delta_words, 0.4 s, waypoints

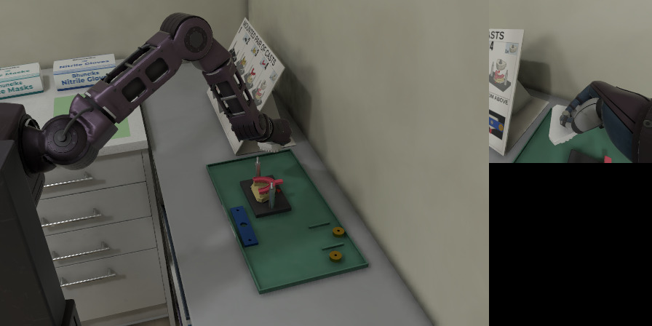R 53 762 1220, -16 77 62, 95 -5 30, 3, tips 13 29 104, 13 50 105, 5 38 53, -8 35 47, -18 34 43. Base. Camera 903, -2 57 82, 100 3 0

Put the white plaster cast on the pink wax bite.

R left 10 up 22 near 43 ccw 27 close 3t501511496i502489496m500500500r500500500l500500500 B500500500
